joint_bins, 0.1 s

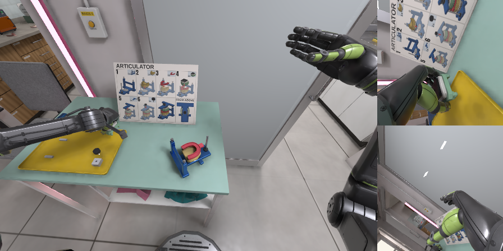R joints 36 33 16 114 90 -64 68, 473 -227 461, 10 99 10, 99 -11 12, 96, tips 15 -12 123, 21 106 124, 4 106 125, -13 107 122, -28 104 102. L joints 85 66 -104 105 29 -59 44, 539 406 79, 14 52 -84, -98 18 -5, 64, tips 16 -8 124, 21 -88 125, 4 -86 125, -12 -82 122, -27 -83 109. Torso joints 450. Base. Camera 103 6 569, 69 4 -73, 7 -100 0

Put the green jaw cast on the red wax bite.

128 128 128 128 128 128 128 255 128 128 128 128 128 128 128 128 128 128 128 128 128 128 128 134 132 131 137 138 132 111 131 128 129 128 128 127 128 128 127 129 128 128 128 128 128 128 128 128 128 128
